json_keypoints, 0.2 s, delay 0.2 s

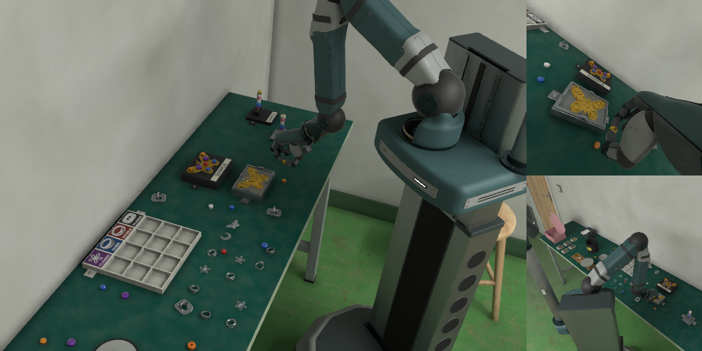R 231 -348 81, 2 -5 -100, 41 -91 5, 3, tips 18 32 107, 19 57 109, 7 43 69. Base. Camera 965 846 1083, -39 -70 -60, -89 45 6
{"arm": {"points": [228.7, -341.8, 200.5, 226.8, -337.4, 80.1, 236.0, -358.1, 81.3], "thumb": [18.1, 32.4, 106.9], "index": [19.0, 56.9, 108.7], "middle": [6.8, 43.2, 69.2]}, "base": [0.0, 0.0, 0.000]}

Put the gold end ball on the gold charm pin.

{"arm": {"points": [183.5, -429.5, 221.2, 183.0, -425.7, 100.9, 188.0, -445.5, 102.0], "thumb": [18.1, 33.4, 106.1], "index": [19.3, 54.2, 107.4], "middle": [6.7, 43.2, 69.9]}}
